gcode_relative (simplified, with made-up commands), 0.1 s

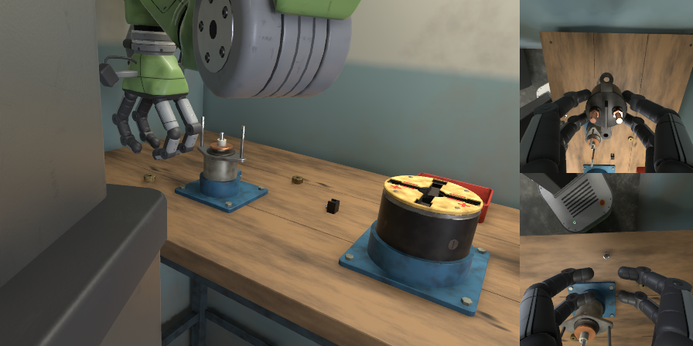R 388 20 86, 0 -1 -100, 50 87 -1, 30, tips 18 -23 131, 18 23 131, -18 23 131, -18 -23 131. L 587 80 191, 0 0 -100, 87 -49 0, 43, tips 18 29 146, 18 -30 146, -18 -29 146, -18 29 146. Camera -175 -173 274, 94 6 -34, 9 -99 7

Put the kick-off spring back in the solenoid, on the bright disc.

T1 G91 G1 X-0.3 Y0.1 Z-11.1 A0.0 B0.0 C0.0 S29.2
T2 G91 G1 X0.0 Y0.0 Z0.0 A0.0 B0.0 C0.0 S27.9
